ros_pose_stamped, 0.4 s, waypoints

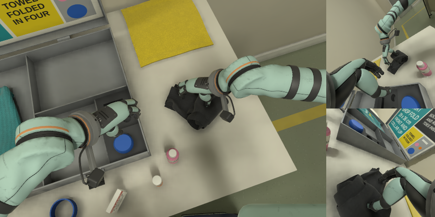R 557 74 36, -1 0 -100, 49 87 0, 56, tips 13 3 104, 18 72 106, 3 72 105. L 454 241 163, 11 -10 -99, -73 67 -15, 35, tips 12 -15 104, 18 -63 106, 3 -63 105. Base. Camera 283 148 666, 37 2 -93, -6 -100 -5
right_pose: {position: {x: 0.5566, y: 0.0736, z: 0.0356}, orientation: {x: -0.253, y: -0.968, z: 0.002, w: 0.003}}
right_gripper: {position: 0.0562}
right_thumb: {thumb_x: 0.0128, thumb_y: 0.0030, thumb_z: 0.1043}
right_index: {index_x: 0.0179, index_y: 0.0716, index_z: 0.1056}
right_middle: {middle_x: 0.0031, middle_y: 0.0720, middle_z: 0.1053}
left_pose: {position: {x: 0.4544, y: 0.2412, z: 0.1627}, orientation: {x: -0.400, y: 0.914, z: -0.067, w: 0.029}}
left_gripper: {position: 0.0350}
left_thumb: {thumb_x: 0.0124, thumb_y: -0.0155, thumb_z: 0.1043}
left_index: {index_x: 0.0179, index_y: -0.0632, index_z: 0.1055}
left_middle: {middle_x: 0.0035, middle_y: -0.0630, middle_z: 0.1051}
base: {forward: 0.0000, left: 0.0000, turn_left: 0.000}

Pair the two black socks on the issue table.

right_pose: {position: {x: 0.5566, y: 0.0745, z: 0.0361}, orientation: {x: -0.253, y: -0.968, z: -0.006, w: 0.000}}
right_gripper: {position: 0.0560}
right_thumb: {thumb_x: 0.0132, thumb_y: 0.0048, thumb_z: 0.1041}
right_index: {index_x: 0.0178, index_y: 0.0724, index_z: 0.1056}
right_middle: {middle_x: 0.0032, middle_y: 0.0723, middle_z: 0.1053}
left_pose: {position: {x: 0.4544, y: 0.2412, z: 0.1627}, orientation: {x: -0.400, y: 0.913, z: -0.067, w: 0.029}}
base: {forward: -0.0001, left: 0.0001, turn_left: 0.000}
